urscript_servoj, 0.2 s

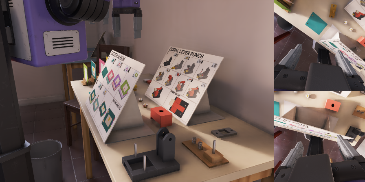R joints 170 28 35 133 -14 -70 73, 333 -134 1134, 0 0 -100, 0 -100 0, 94. L joints 162 20 25 106 -5 -80 54, 462 183 1176, 0 0 -100, 0 -100 0, 94. Torso joints 820. Base. Camera -301 -749 1190, 71 64 -30, 66 -75 -1
servoj([2.9629, 0.4804, 0.6168, 2.3236, -0.2485, -1.2155, 1.2657]) # right
rq_move(0) # right
servoj([2.8237, 0.3565, 0.4333, 1.8518, -0.0925, -1.3898, 0.9358]) # left
rq_move(0) # left
set_torso([0.820])
set_base([0.000, 0.000, 0.0000])

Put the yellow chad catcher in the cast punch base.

servoj([2.9622, 0.4787, 0.6182, 2.3227, -0.2479, -1.2155, 1.2663]) # right
servoj([2.8242, 0.3576, 0.4325, 1.8525, -0.0937, -1.3887, 0.9351]) # left
set_base([0.000, 0.000, -0.1172])
